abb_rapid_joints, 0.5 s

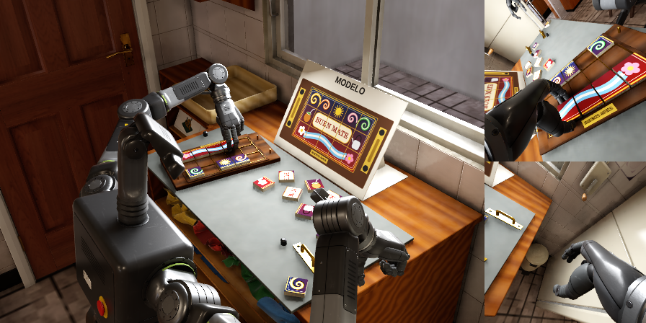R joints 149 83 -99 121 -93 96 -133, 412 -380 1035, 0 0 -100, 98 -20 0, 58, tips 15 10 125, 24 83 125, 7 83 126, -10 40 66, -22 39 60. L joints 117 52 -100 52 131 -101 -98, 549 404 926, 5 3 -100, 20 98 4, 43, tips 14 -17 124, 24 -75 125, 6 -75 125, -10 -43 56, -22 -42 51. Torso joints 163. Base. Camera -189 -882 1811, 44 72 -54, 83 -56 -7
T_ROB_R: MoveAbsJ [149.1,82.6,-98.9,120.8,-92.9,95.6,-132.8], vmax, fine, tool0;
T_ROB_R: g_MoveTo 58.0;
T_ROB_R: Set_thumb [14.6,10.1,124.6];
T_ROB_R: Set_index [23.6,83.0,125.5];
T_ROB_R: Set_middle [6.8,83.2,125.6];
T_ROB_R: Set_ring [-9.9,40.2,65.9];
T_ROB_R: Set_little [-21.6,38.6,59.8];
T_ROB_L: MoveAbsJ [116.5,52.4,-100.2,51.7,131.0,-101.3,-97.9], vmax, fine, tool0;
T_ROB_L: g_MoveTo 43.4;
T_ROB_L: Set_thumb [13.9,-16.7,124.5];
T_ROB_L: Set_index [23.8,-75.0,125.3];
T_ROB_L: Set_middle [5.8,-75.2,125.0];
T_ROB_L: Set_ring [-10.2,-43.1,55.9];
T_ROB_L: Set_little [-21.9,-41.8,50.8];
Set_torso [163.2];
Set_base [0.0,0.0,0.0];

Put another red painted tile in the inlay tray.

T_ROB_R: g_MoveTo 58.2;
T_ROB_R: Set_thumb [14.6,10.2,124.6];
T_ROB_R: Set_index [23.6,83.2,125.5];
T_ROB_R: Set_middle [6.8,83.8,125.6];
T_ROB_R: Set_ring [-9.9,40.2,65.8];
T_ROB_R: Set_little [-21.4,38.6,59.8];
T_ROB_L: MoveAbsJ [116.4,52.5,-100.2,51.8,130.9,-101.2,-98.0], vmax, fine, tool0;
T_ROB_L: g_MoveTo 48.6;
T_ROB_L: Set_thumb [13.7,-13.7,124.6];
T_ROB_L: Set_index [23.7,-78.2,125.3];
T_ROB_L: Set_middle [5.9,-78.3,125.1];
T_ROB_L: Set_ring [-10.6,-42.5,55.7];
T_ROB_L: Set_little [-21.5,-41.8,50.7];
Set_base [0.0,0.1,0.0];
